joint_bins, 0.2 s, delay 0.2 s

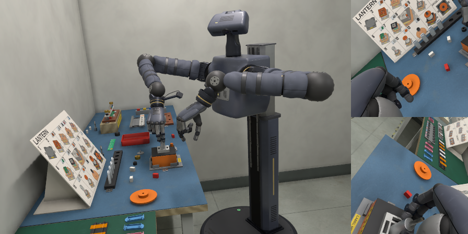R joints 107 26 -113 113 77 -37 34, 458 31 117, 0 0 -100, 48 88 0, 12, tips 14 34 123, 24 61 125, 5 59 124, -10 43 56, -22 42 51. L joints 120 83 -111 127 85 -60 23, 450 292 191, 0 -1 -100, -91 42 -1, 15, tips 15 -26 125, 15 -68 125, 6 -43 74, -10 -40 66, -21 -39 60. Torso joints 634. Base. Camera 904 1241 555, -38 -89 -26, -91 41 -9

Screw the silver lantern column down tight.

124 111 136 133 107 70 214 0 128 128 128 128 128 128 128 128 128 128 128 128 128 128 128 128 127 128 128 128 128 128 38 128 128 128 128 128 128 128 128 128 128 128 128 128 128 128 128 128 128 128
